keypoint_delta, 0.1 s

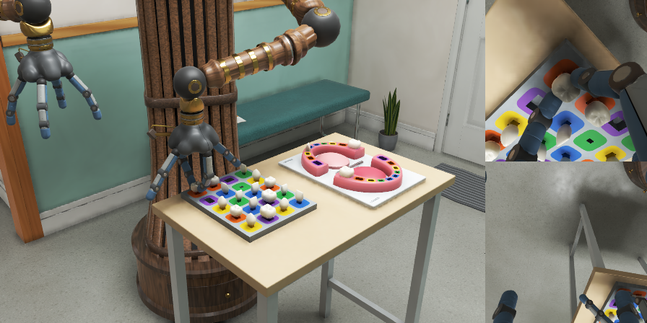R -505 458 1247, 0 100 0, 99 0 13, 195, tips 0 -110 179, 109 0 179, 0 109 179, -109 0 179. L -136 642 1206, 0 100 0, -65 0 76, 20, tips 0 20 179, 143 0 160, 0 -20 179, -143 0 161. Base. Camera 689, -1 43 90, 100 2 0

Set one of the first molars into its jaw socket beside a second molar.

R500500500 L500490500511500487491500511t500485492i492500506m500521488r508500506 B500500500
